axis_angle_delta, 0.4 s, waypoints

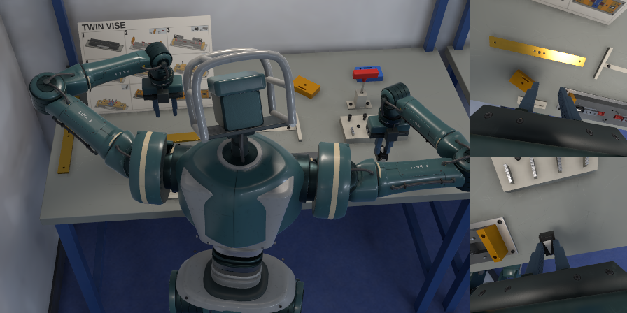R 363 -387 99, -2 -1 -100, 20 -98 1, 19. L 376 251 176, 1 -1 -100, 21 -98 1, 39. Base. Camera -848 -90 1409, 65 7 -75, 11 -99 -1

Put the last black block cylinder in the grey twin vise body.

right position: -1.1 7.7 0.5; rotation: -0.01 -0.01 -1.00 41.1; gripper: 1.0
left position: 0.0 0.0 0.0
base: 0.0 0.0 0.0
